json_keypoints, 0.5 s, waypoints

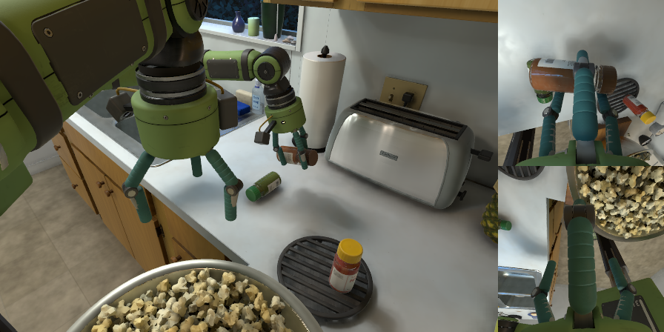R 454 -29 256, 0 0 -100, 0 -100 0, 102. L 651 276 117, 30 -9 -95, 92 -22 32, 58. Camera 521 -304 503, 2 82 -57, 100 -2 -1
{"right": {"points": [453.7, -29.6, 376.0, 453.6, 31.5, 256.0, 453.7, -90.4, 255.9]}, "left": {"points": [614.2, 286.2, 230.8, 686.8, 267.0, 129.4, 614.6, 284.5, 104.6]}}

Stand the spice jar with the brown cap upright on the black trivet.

{"right": {"points": [453.8, -29.6, 375.7, 453.7, 31.5, 255.7, 453.8, -90.5, 255.6]}, "left": {"points": [585.5, 204.5, 222.6, 681.9, 144.8, 170.8, 633.4, 146.4, 123.2]}}
